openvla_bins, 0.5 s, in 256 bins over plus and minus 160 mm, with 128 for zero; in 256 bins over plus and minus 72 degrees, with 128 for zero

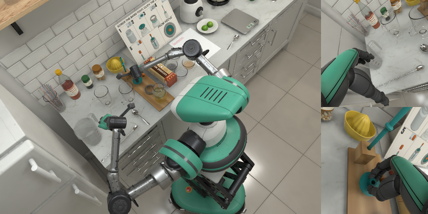R -151 -179 1622, 12 50 86, -23 -83 51, 13, tips 15 31 124, 24 59 125, 6 61 125, -9 41 57, -21 40 53. L -224 100 1252, 12 50 85, 78 49 -40, 96, tips 15 12 123, 21 -106 124, 4 -106 125, -12 -107 122, -28 -104 102. Base. Camera 2229, -12 -50 -85

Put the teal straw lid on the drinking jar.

156 117 58 128 128 128 0 128 128 128 128 128 128 128 128 128 128 129 126 128 129 127 128 128 128 128 128 128 255 128 128 128 128 128 128 128 128 128 128 128 128 128 128 128 128 128 128
